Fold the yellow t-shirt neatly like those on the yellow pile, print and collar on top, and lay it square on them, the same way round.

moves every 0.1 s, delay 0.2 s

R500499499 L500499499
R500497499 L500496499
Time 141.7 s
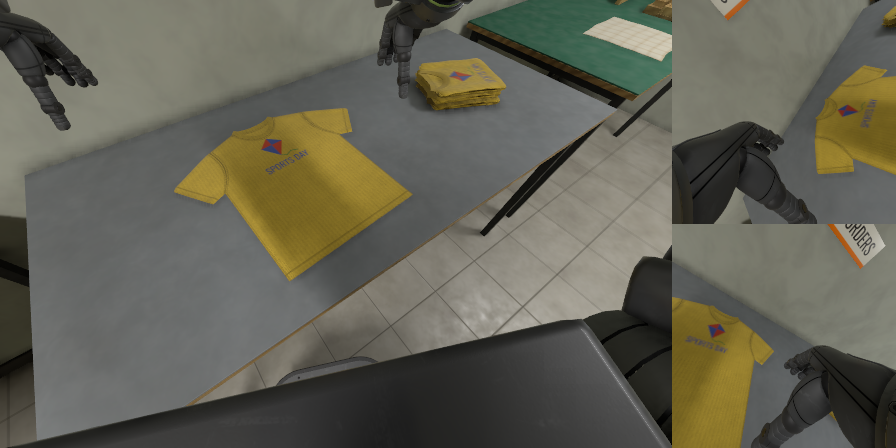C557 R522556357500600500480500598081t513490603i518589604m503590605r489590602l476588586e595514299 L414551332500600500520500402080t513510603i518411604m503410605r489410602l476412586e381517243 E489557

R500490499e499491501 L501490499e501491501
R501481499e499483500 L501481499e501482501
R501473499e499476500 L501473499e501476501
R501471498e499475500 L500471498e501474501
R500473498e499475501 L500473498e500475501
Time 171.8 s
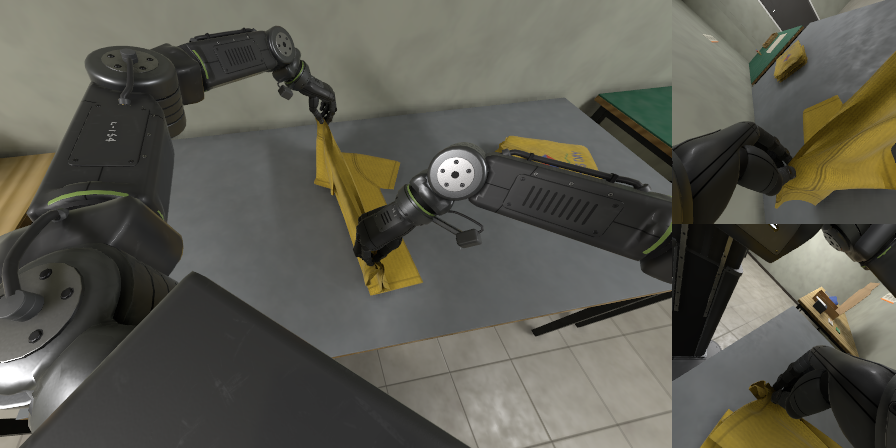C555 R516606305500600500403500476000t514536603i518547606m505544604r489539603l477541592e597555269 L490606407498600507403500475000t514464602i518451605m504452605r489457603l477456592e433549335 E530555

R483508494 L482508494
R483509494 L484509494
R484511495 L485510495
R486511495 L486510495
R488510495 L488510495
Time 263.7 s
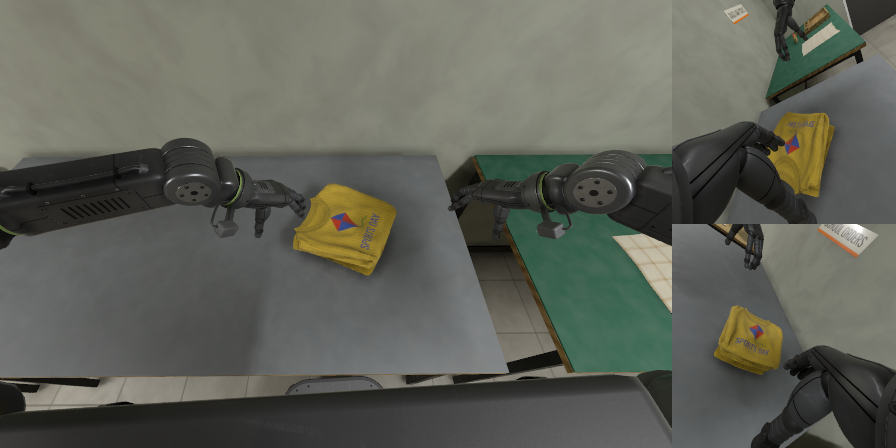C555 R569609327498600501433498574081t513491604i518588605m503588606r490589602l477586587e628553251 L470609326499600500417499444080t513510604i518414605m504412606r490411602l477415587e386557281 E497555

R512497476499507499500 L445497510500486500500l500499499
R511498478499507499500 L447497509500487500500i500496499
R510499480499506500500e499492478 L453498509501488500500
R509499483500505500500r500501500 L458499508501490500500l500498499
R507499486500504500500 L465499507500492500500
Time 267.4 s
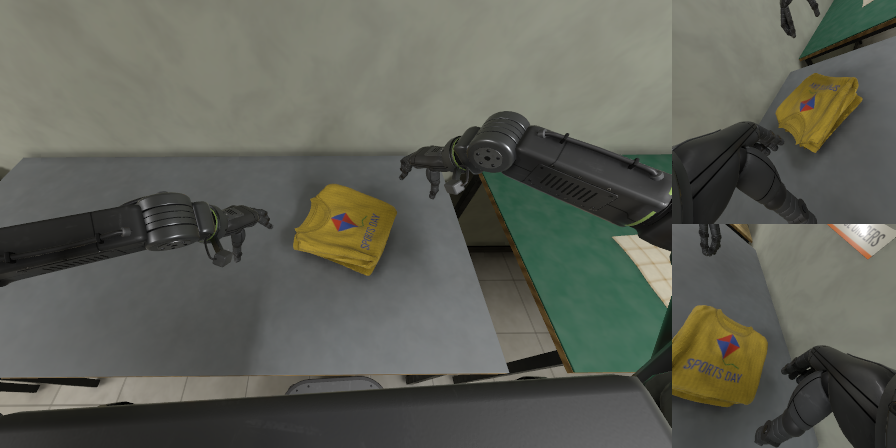C555 R544610355506599509431497572069t513499605i517579607m503580605r490581602l477578590e615566283 L456623323500600500448500414080t513510603i518412604m504411606r490410602l476412586e379563267 E497555

R473507533503496498500i500502499 L517516491500498500500
R473508533503496499500t500501499i500497499m500497500r500497500l500499500 L516516492500498500500
R473509533503496499500 L516516492500497500500
R474509532504496499500t500502500i500497500m500498500r500497500l500498501 L515517493
R475511532504495498500i500496500 L515518493500497500500
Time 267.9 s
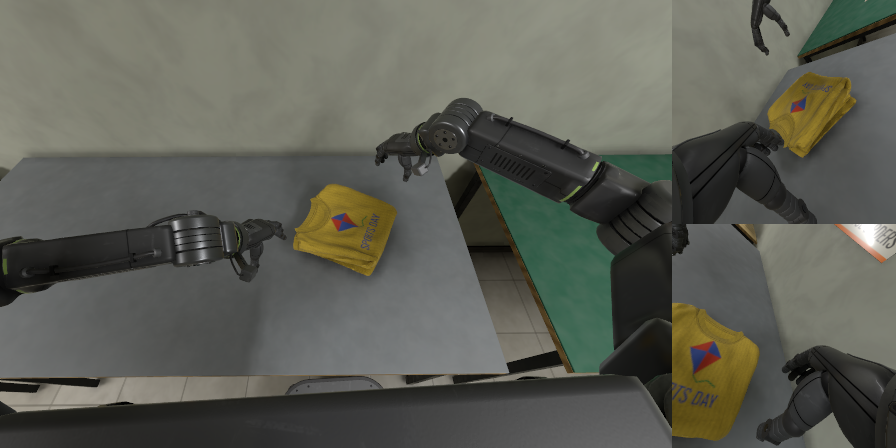C555 R532613369508599513427497568065t513502605i518580606m503577605r490578602l477578590e602569296 L463630320500600500451500413080t513510603i518412604m504411606r490410602l476412586e382569272 E497555

R475513532504495498500t500508501m500498500r500498500l500498501 L514519494
R476516531503496498500t500517499i500493500m500496499 L514520494501498499500
R476518530503496498500t500501500i500498500m500497500r500498500l500498501 L512520495501497499500e511513508
R478522529503496499500t500501500i500498500m500498500 L511521495e512514507
R479526527503496499500t500493500i500499500r500498500 L511521496500497500500
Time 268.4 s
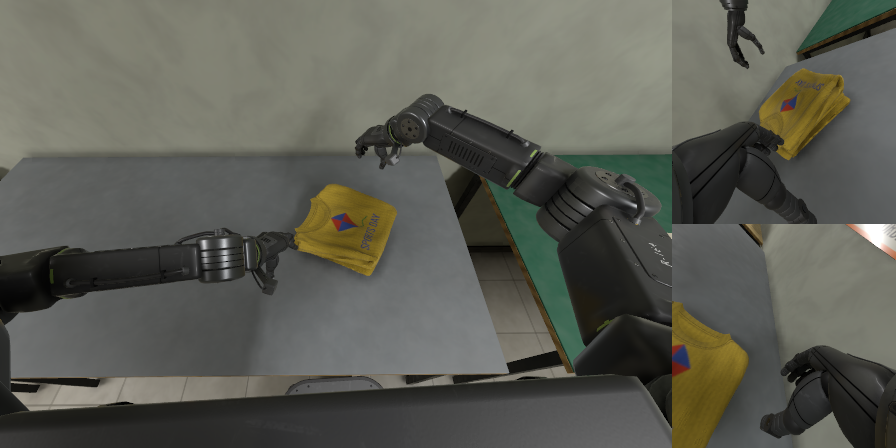C555 R522618383509598517422496563049t513512605i518574606m503574605r490575602l477576591e587572305 L470638318500600500454500411080t513510603i518412604m504411606r490410602l476412586e387576275 E497555

R482531523503496498500m500499500 L510522496
R484534519503496498500t500498500m500498500r500498500l500498500 L509522497500498500500
R488536514504496498500t500502500m500499500 L507522498500498500500
R491538509504496499500t500510500i500497500m500498500r500498500l500498500 L506521498500497500500
R494537504503496499500t500499500i500501500m500499500 L504520499
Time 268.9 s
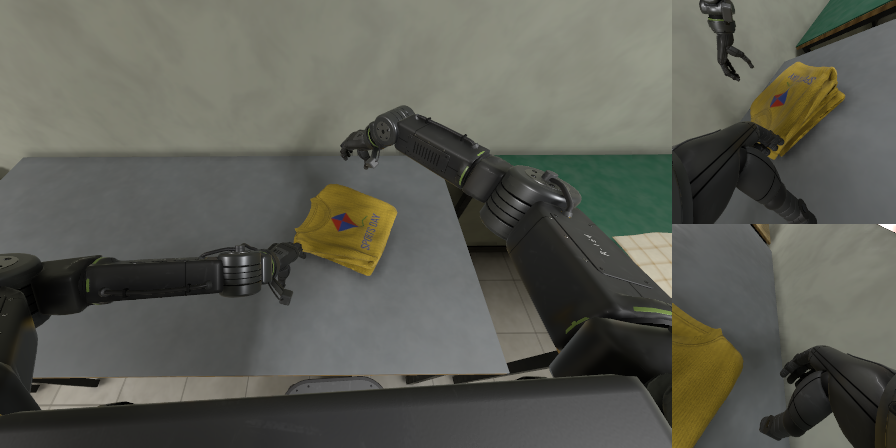C555 R513630394510597520418496558053t513507605i517573606m503572605r490572602l477574592e569577310 L474647316500600500458500409080t513510603i518412604m504411606r490410602l476412586e392582277 E497555

R497535501502497499500t500507499i500496500m500496500r500498500l500499500 L504518499500498500500
R498531499502497498500t500497500i500498500m500499500l500499500 L503517500500498500500
R499528498502497499500i500499500m500499500l500499500 L502515500
R499524497502498499500i500499500 L501512500
R500520497502498499500r500499500l500499500 L501510500501499500500
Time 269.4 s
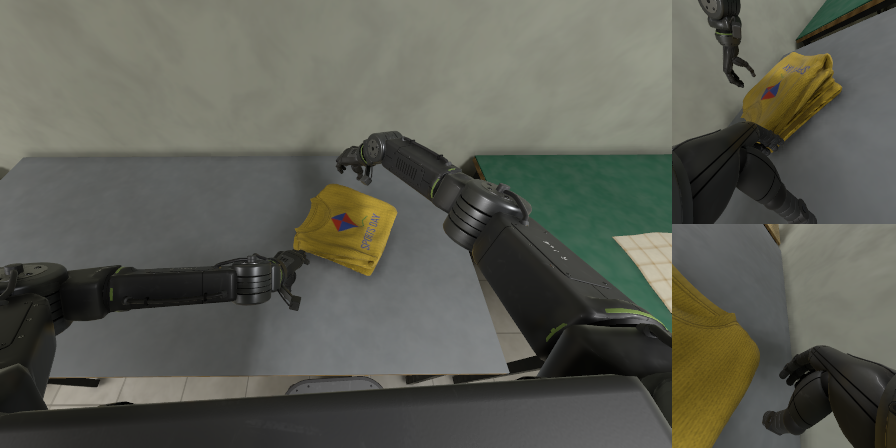C555 R511645396511596524415496553045t513512605i517570606m503569605r490570602l477572592e557583310 L475655317500600500461500408080t513510603i518412604m504411606r490410602l476412586e395588277 E497555

R500516497 L501508500
R501512497501499499500 L501507500500499500500
R500508496 L501505500500499500500
R500504496 L501503499
R501501497
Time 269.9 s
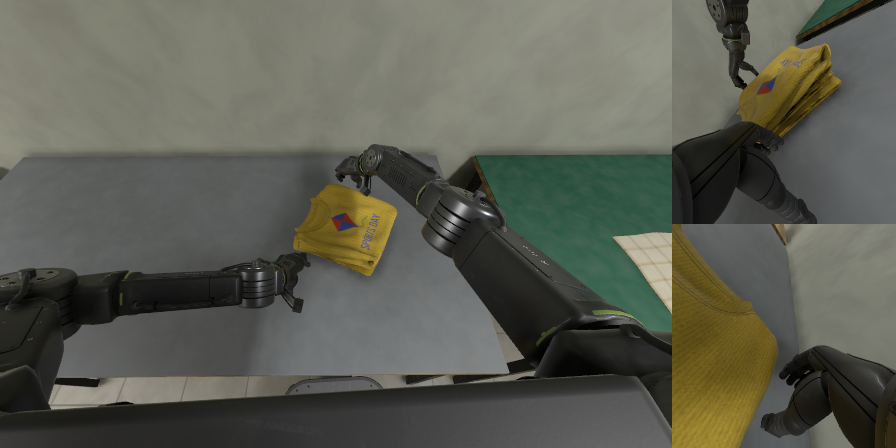C555 R510653396511596526414496551047t513510605i517569606m503569605r490569602l477571592e549585309 L476660317500600500462500408080t513510603i518412604m504411606r490410602l476412586e397591277 E497555

hold
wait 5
L501499500
hold
hold
L501500499
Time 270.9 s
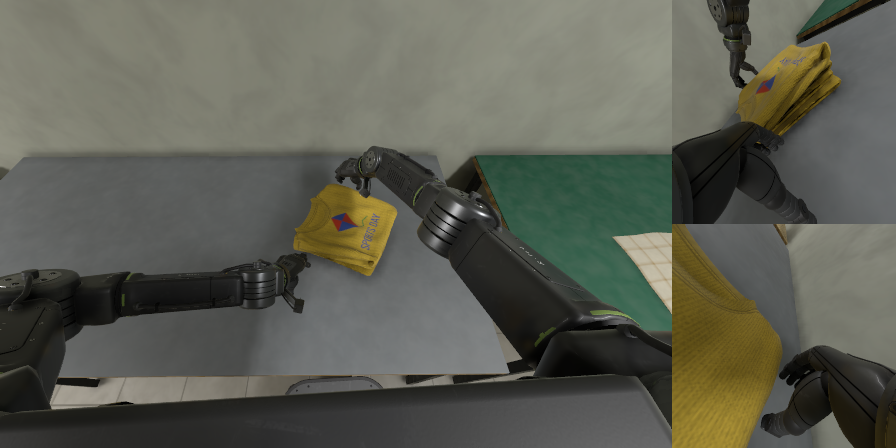C555 R510654396511596526414496551047t513510605i517569606m503569605r490569602l477571592e547586308 L476660317500600500462500407080t513510603i518412604m504411606r490410602l476412586e397591277 E497555

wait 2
Rl500501500
R500499497 L501499500
R500499496
L502499502
R500498495 L502499502
R500498494 L502499504
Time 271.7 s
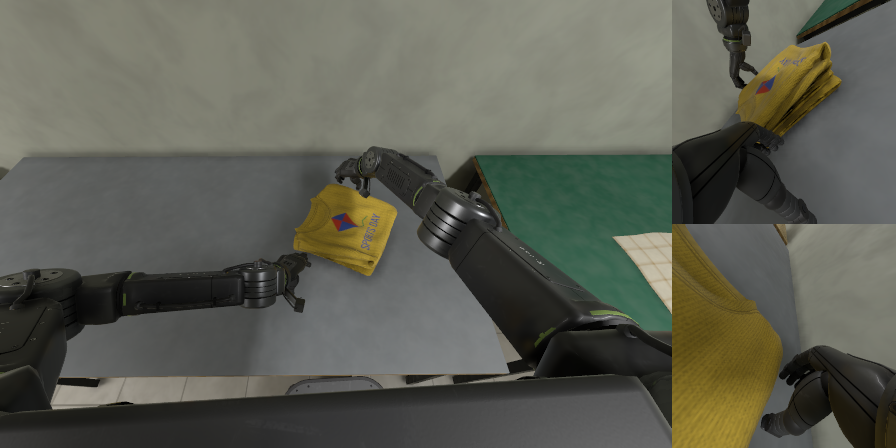C555 R510655396511596526414496551047t513510605i517569606m503569605r490569602l477572592e547586308 L476660317500600500462500407080t513510603i518412604m504411606r490410602l476412586e398592277 E497555

R499498493 L502499505e503497506
R499499492501499500500 L503499505
R499499492 L503499505
R499499491 L503499505
R499498491e511499501 L503499506
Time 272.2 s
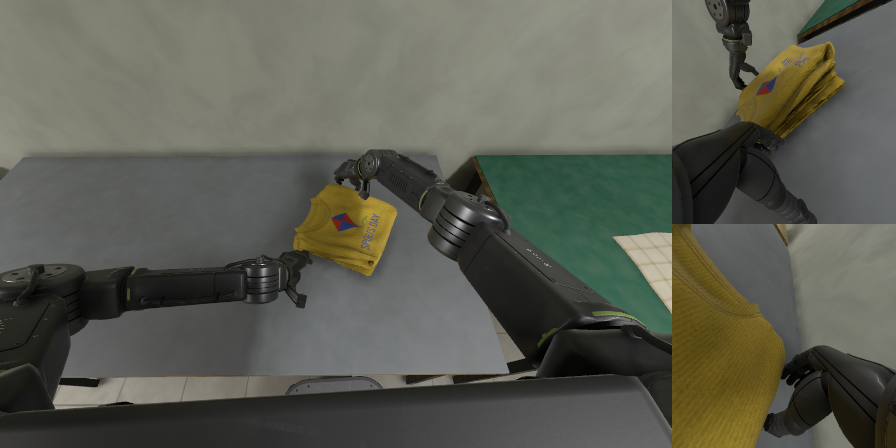C555 R510655394511596527414496550047t513510605i517569606m503569605r490569602l477572592e551587308 L477660319500600500462500407080t513510603i518412604m504411606r490410602l476412586e399591278 E497555

R498498491 L503498506
R498499492 L503498506
R498499492 L503498506
R498499492 L503498505
R498499492 L503497505
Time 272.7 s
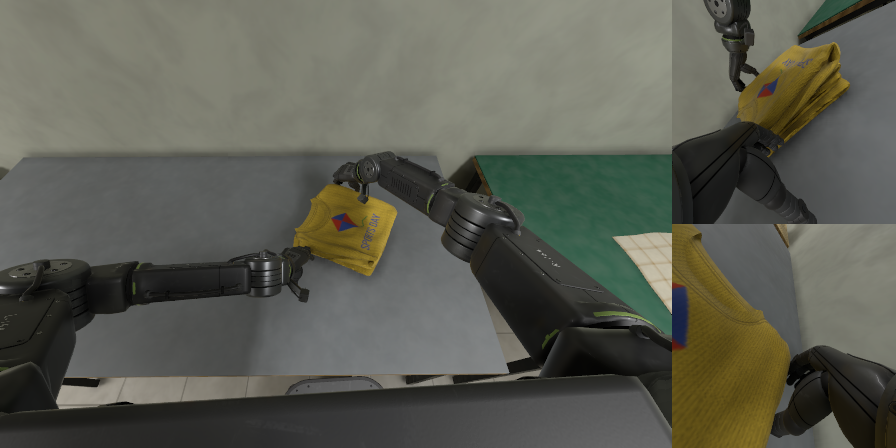C555 R509655392511596527414496550047t513510605i517569606m503569605r490569602l477572592e556587308 L478660322500600500462500407080t513510603i518412604m504411606r490410602l476412586e400591280 E497555

R498499492 L503497505
R499499493 L503497506
R499498493 L503497505
R499499493 L503496505m500499499
R498499493 L503496504
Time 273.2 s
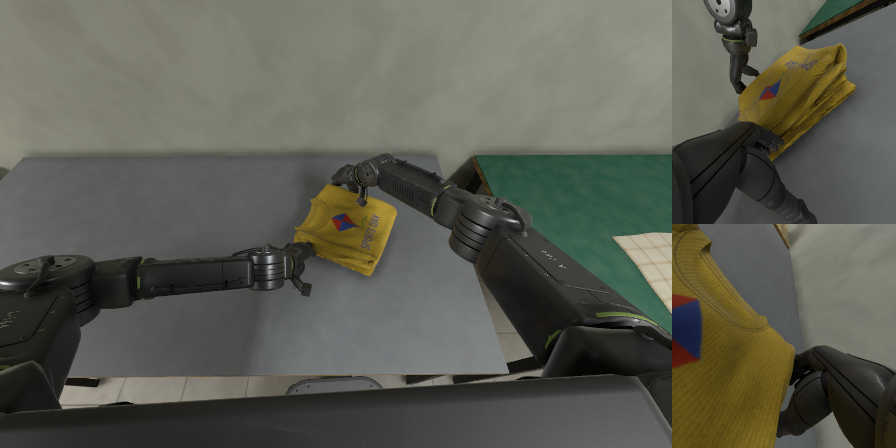C555 R508655389511596527414496550047t513510605i517569606m503569605r490569602l477572592e560588307 L479659325500600500462500407080t513510603i518412604m504412606r490411602l476412586e401590282 E497555

L502497504m500498499
R499499495 L502498503r500499500
hold
L501499501r499498499
Lm500497500
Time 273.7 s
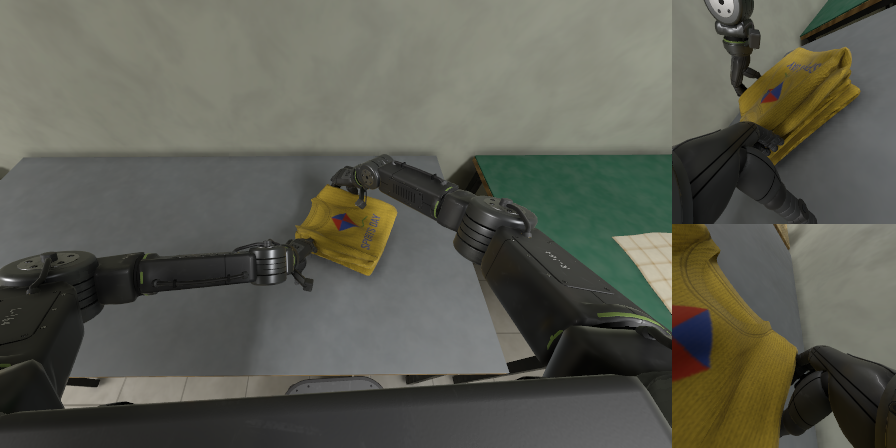C555 R507655388511596527414496550047t513510605i517569606m503569605r490569602l477572592e561588307 L480658327500600500462500407080t513510603i518412605m503412605r490411603l476412586e402590283 E497555

Rt500500499i501501499 Lm500496500
hold
Lm500496499
Rt500499500
hold
Lr500499500
Ri500500501
R501499498
Lm501496499
hold
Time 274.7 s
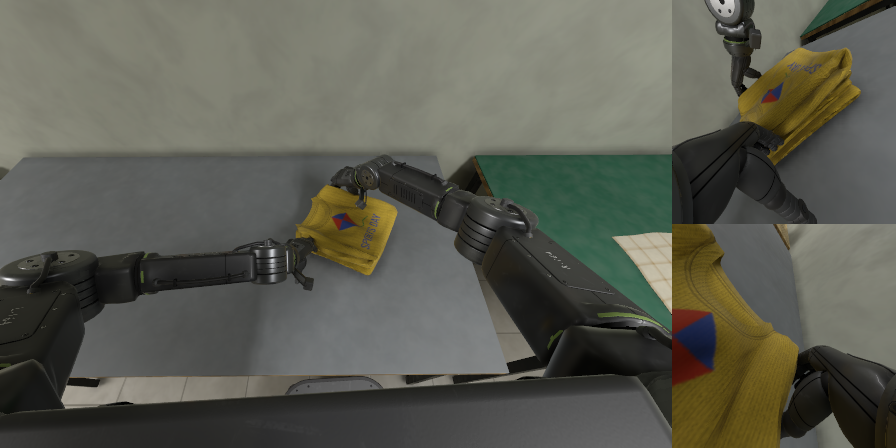C555 R507655387511596527414496550048t512509604i518569605m503569605r490569602l477572592e562588307 L480658327500600500462500407080t513510603i518412605m503411605r489410602l476412586e402590283 E497555

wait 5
Lr501500500
hold
hold
hold
Lr499500500
hold
Lm500497500
Ri500500499
hold
hold
Ri501500500
Lm501497499
hold
hold
hold
Ri500500501
R501499499
R501499500 L501499499500501500500
R502499501 L500499498
R502499502 L500500497
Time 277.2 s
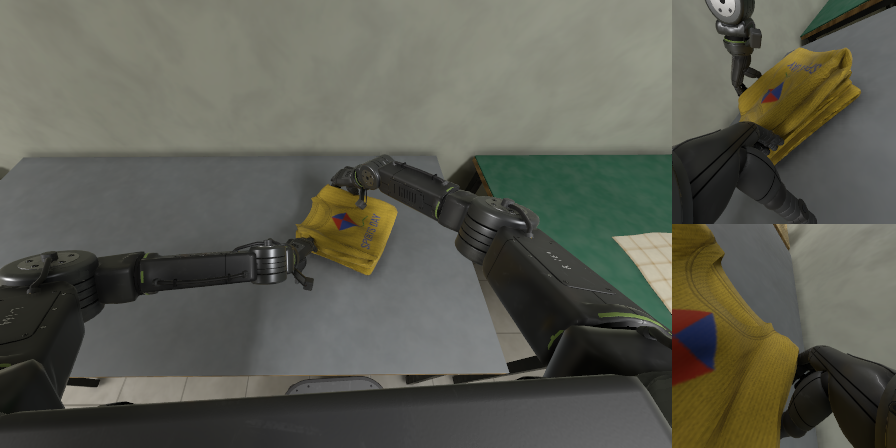C555 R507655387511596527414496550048t512509604i518569606m503569605r490569602l477572592e562588307 L480658327500600500462500407080t513510603i518412605m503410605r489410602l476412586e402590283 E497555

R502499503 L499500496
R502499505 L498500494
R502498506 L497499493500501501500
R502498506 L497499491m499502501
R503498506 L497499490500501500500
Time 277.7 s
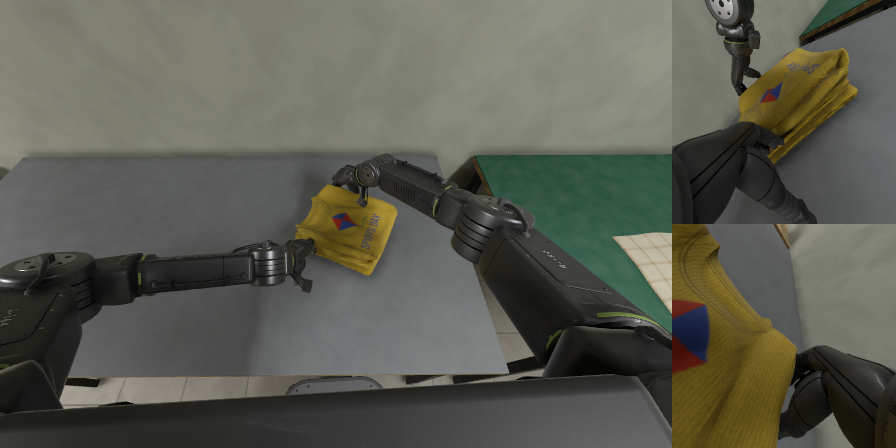C555 R508655389511596527414496550048t512509604i518569606m503569605r490569602l477572592e560588307 L479658326500600500462500408080t513510603i518412604m504408605r489410602l476412586e401590282 E497555

R503497505 L496499489500501500500
R503496505 L495499488m500501500
R504494505 L495497486500501500500
R504493505 L495495486500502500500e492495496
R503492504 L495493486e492493497
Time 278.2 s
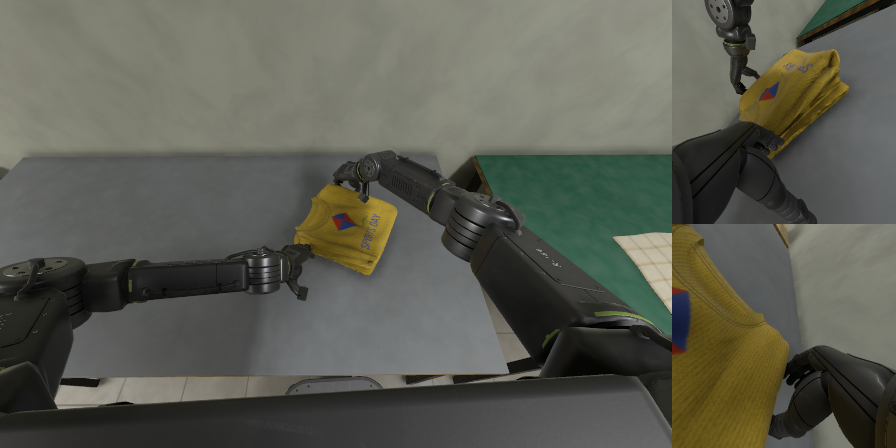C555 R509654392511596527413496550048t512509604i518569606m503569605r490569602l477572592e557587308 L478657322500600500460500408080t513510603i518412604m503410606r489410602l476412586e399590280 E497555

R503492503 L495491489500502500500
R502492502 L496487491
R502490501 L496483493500502500500
R502486500 L496480494500502500500
R502482499 L496478496500502500500
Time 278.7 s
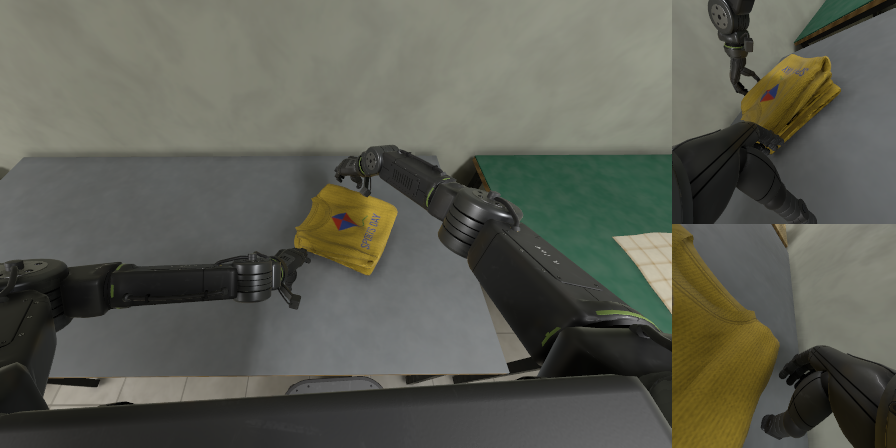C555 R510651395511596527413496550048t512509604i518569606m503569605r490569602l477572592e555586309 L475654317500600500458500409080t513510603i518412604m503410605r489410602l476412586e396587278 E497555

R503479498 L496477498499502500500
R504478498 L496478499500502500500
R504478498 L495479500500502500500
R504479498t500499500i500501499m500501500r500502500l500501500 L494480501500502500500
R504480496 L493480502500502501500
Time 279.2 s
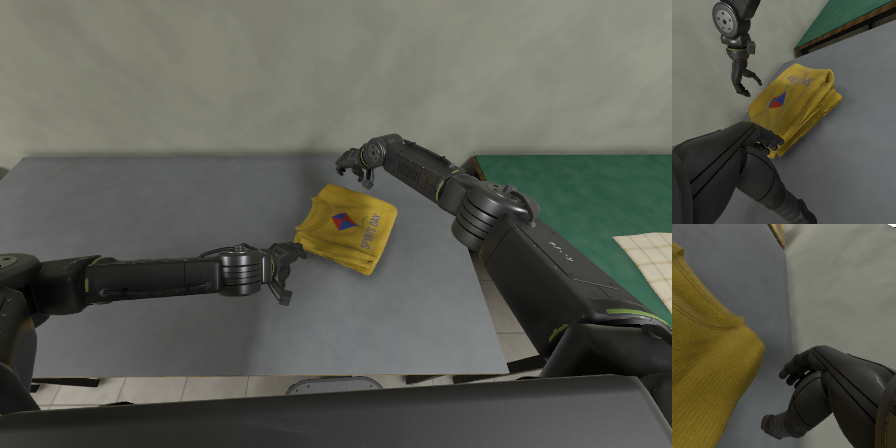C555 R511644395511596527414496550048t512509604i518569606m503569605r490569602l477572592e560583309 L473645316500600500455500410080t513510603i518412604m503410605r489410602l476412586e392582277 E497555

R505481495t500498500i500503500m500503500r500503500l500502500 L492480502500502501500
R507481494499501501500m500502500 L491481503500502500500
R510479492498503501500t500497500i500503500m500503500r500503500e519489500 L490481503500502500500
R515473488498504502500r500502500l500501500e528486498 L489481504500502500500e491482497
R520469483498504502500t500497500i500502500m500503500r500503500l500503499 L488481504500502500500
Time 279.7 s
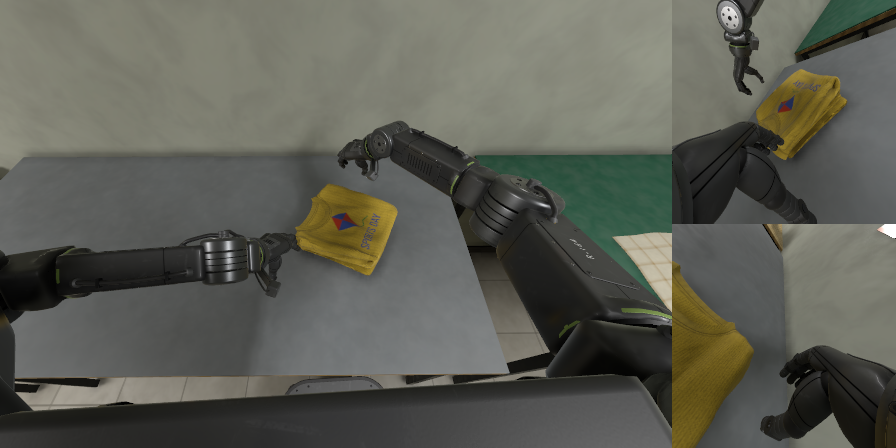C555 R513636394511596527414496551052t512508604i518572605m503572605r490572602l477574592e566580310 L470637317500600500453500412080t513510603i518412604m503410605r489410602l476412586e388577276 E497555

R524468480498504502500l500502500 L488482504500502500500
R526471478497504502500t500497500i500503500m500503500r500502500l500503499 L488483504500502500500
R525475477497504502500 L487483504500502500500
R525478476497504502500t500497500i500503500m500503500r500503500l500502499 L487483505500502500500
R526480474497505501500r500502500 L487485505500502500500
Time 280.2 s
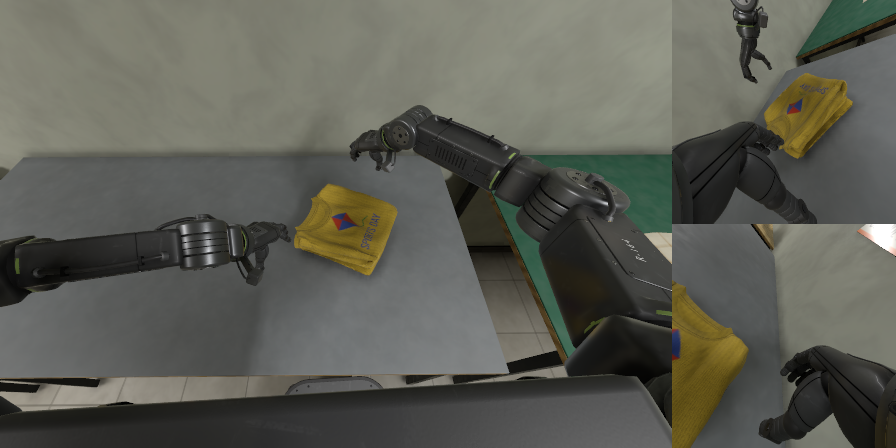C555 R521624387510597523417495556059t512504604i518575605m503575605r490575602l477577591e581575307 L465629320500600500450500413080t513510603i518412604m503410605r489410602l476412586e384570274 E497555

R527481472497505502500t500497500i499502500m500503500r500503500l500503499 L487485505500502500500
R529482469497505502500 L487486505500502500500
R530483466497504502500t500497500i500502500m500502500r500503500l500505498 L486486505500502500500
R532485463497504501500i500502500 L486487505500502501500
R532486462497504502500t500497500i500503500m500502500r500503500l500502499 L486487505500502500500
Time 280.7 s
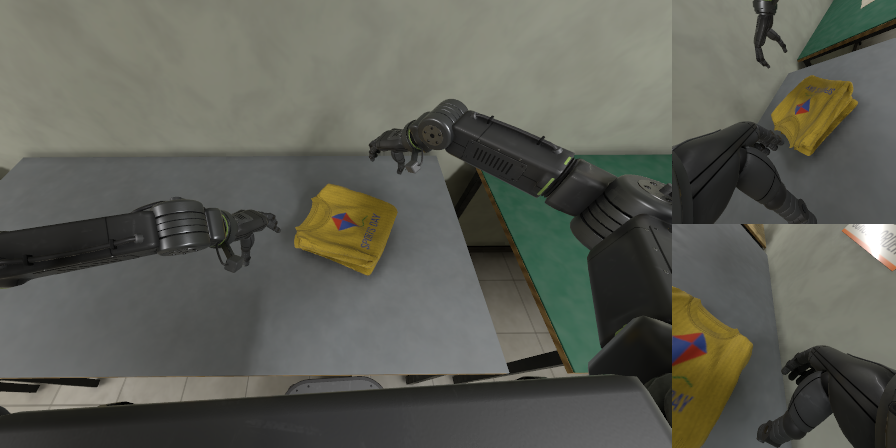C555 R533616376509598519421495562065t512501604i517578605m503579605r490579603l477579590e596571300 L459623322500600500447500415080t513510603i518412604m503410605r489410602l476412586e380565270 E497555

R532488461497504502500m500502500 L485487506500502500500
R531490461497504502500t501497500i500503500m500503500r500503500l500502499 L485487506500502500500
R530493461497504501500 L485487507500502500500
R529494462497504501500t500497500i500503500m500503500r500502500l499504498 L485487507500502500500
R529495462497505502500 L484488507500502500500
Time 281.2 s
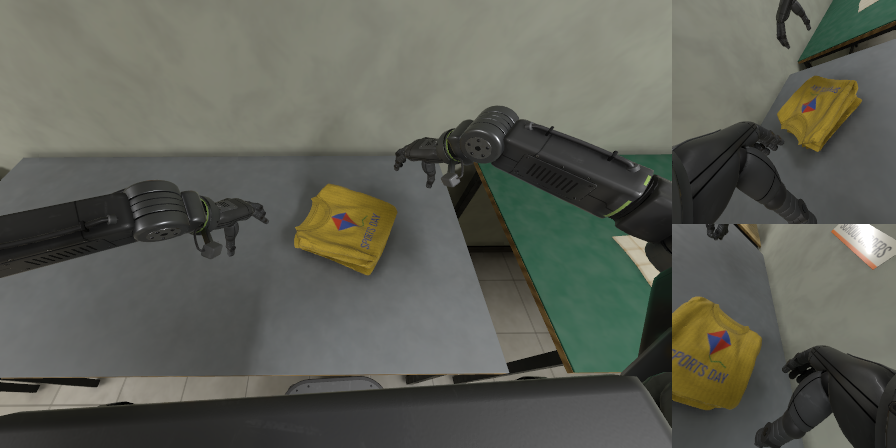C555 R546611360508599515425495567073t512496604i517582605m503582605r490583603l477581589e611567287 L453618325500600500445500417080t513510603i518412604m503410605r489410602l476412586e377561266 E497555

R528496462497505502500t500498500i500502500m500503500r500503500l499503498 L483489507500502500500
R528496461497505502500 L483489507500502500500
R528497461497504502500t500498500i500502500m500503500r500503500l500504498 L483489506500502501500
R528497461497504502500 L484490507
R527497460497504501500t500498500i500502500m500503500r500502499l500504498 L484491507500502500500
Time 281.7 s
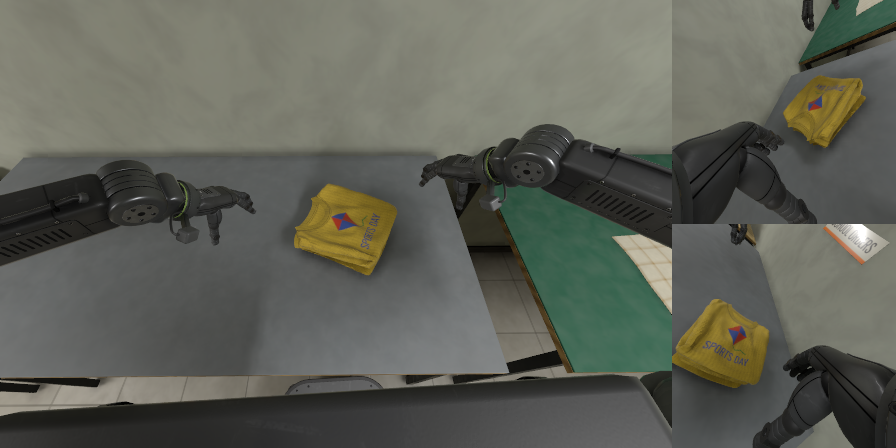C555 R558609344506599512430496572080t513493604i518585605m503585605r489586603l477582589e622562271 L446613329500600500442500418080t513510603i518412604m503410605r489410602l476412586e376558262 E497555

R527497459497504501500 L485492506
R525498461497504501500t500498499i500502499m500503500r500503500l500502499 L486492506501502500500
R522499465497504502500r500502500 L487493505
R519499470497505502500 L488494505
R517499473497505502500 L489495504500501500500
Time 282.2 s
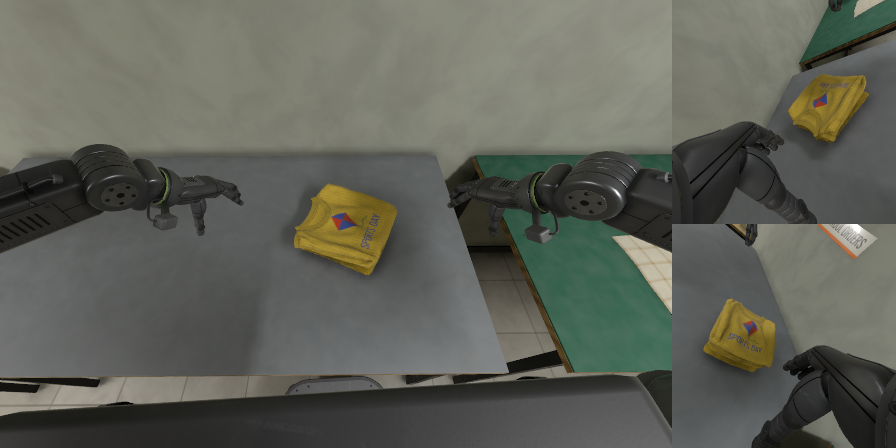C555 R569608328505600508435497576081t512490603i518586605m503589605r489590602l477587586e628553252 L439609332500600500440500420080t513510603i518412604m503410605r489410602l476412586e374556260 E497555

R515499475497504502500e500488472 L490496504
R515499475498504502500e498489472 L492497503
R514499476498504502500 L493497503500501500500
R511499482498505501500 L494497502
R507499488497504501500 L495498501
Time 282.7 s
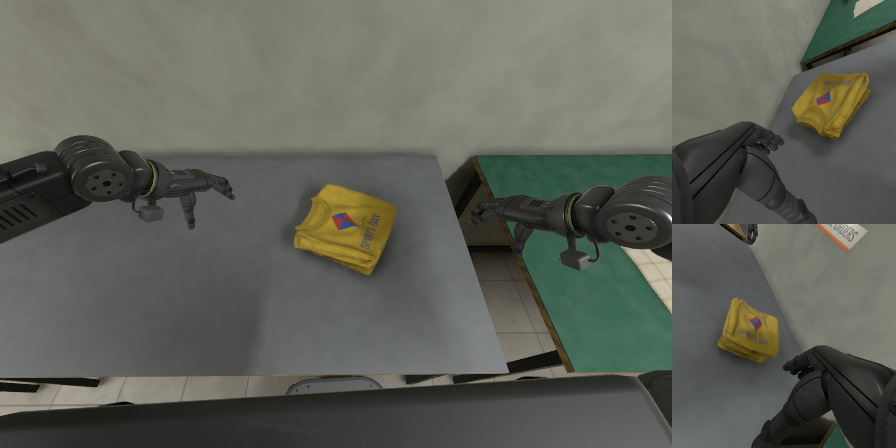C555 R576607317502600504440498580081t512490603i518586605m503590605r489590602l477588586e629546238 L435608334500600500439500421080t513510603i518412604m503410605r489410602l476412586e374555258 E497555

R504500492497504501500
R503500495497504502500 L498499500
R502500496 L499499500
hold
hold
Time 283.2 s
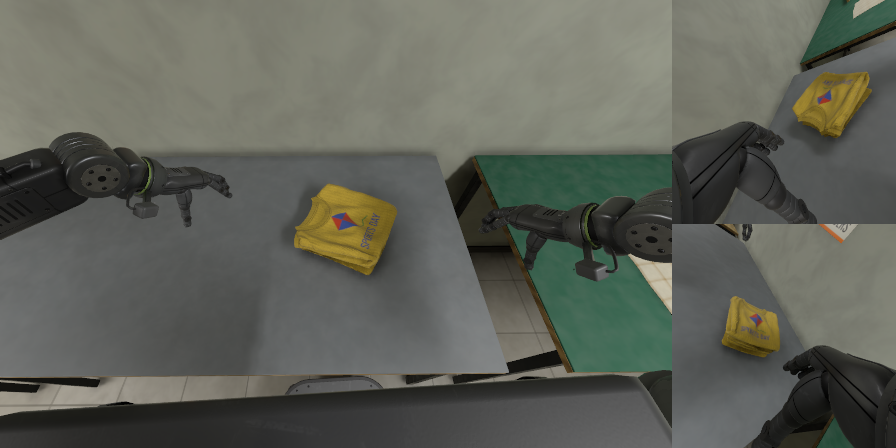C555 R579608313500600500445500584081t512490603i518586605m503590605r489590602l477588586e628543232 L434607335500600500439500421080t513510603i518412604m503410605r489410602l476412586e374555258 E497555

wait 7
R499500500
hold
hold
R500499499
hold
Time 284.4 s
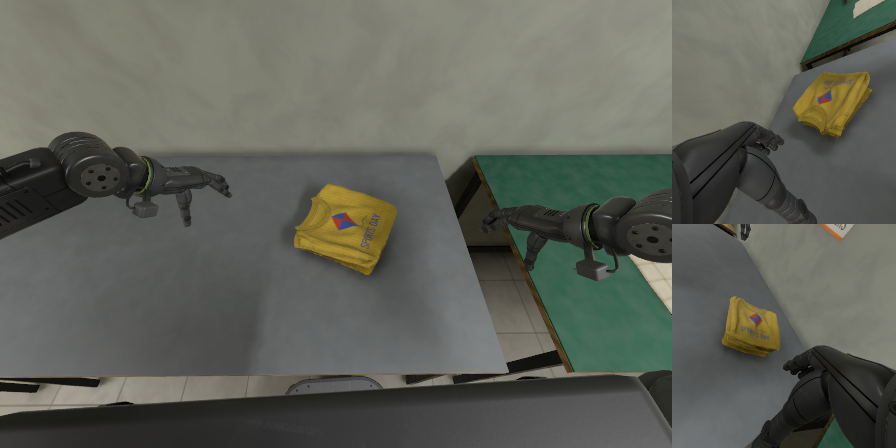C555 R579608313500600500446500584081t512490603i518586605m503590605r489590602l477588586e628543232 L434607335500600500439500421080t513510603i518412604m503410605r489410602l476412586e374555258 E497555

hold
hold
hold
hold
hold
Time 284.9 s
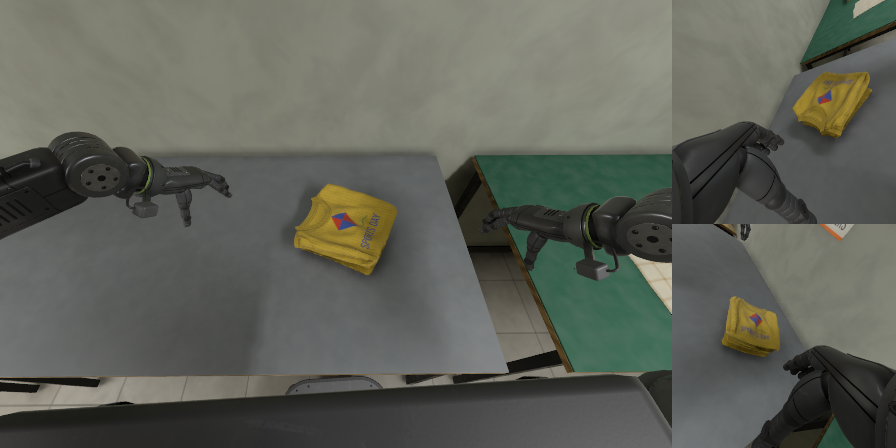C555 R579608313500600500446500584081t512490603i518586605m503590605r489590602l477588586e628543232 L434607335500600500439500421080t513510603i518412604m503410605r489410602l476412586e374555258 E497555

hold
hold
hold
hold
hold
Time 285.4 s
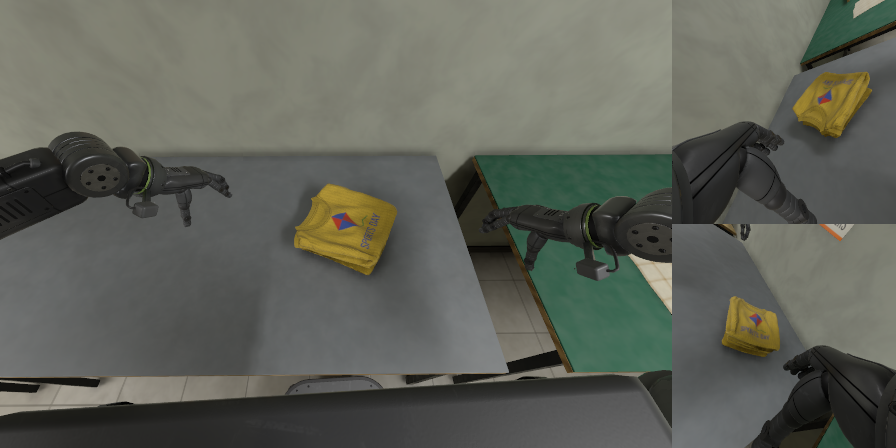C555 R579608313500600500446500584081t512490603i518587605m503590605r489590602l477588586e628543232 L434607335500600500439500421080t513510603i518412604m503410605r489410602l476412586e374555258 E497555

done
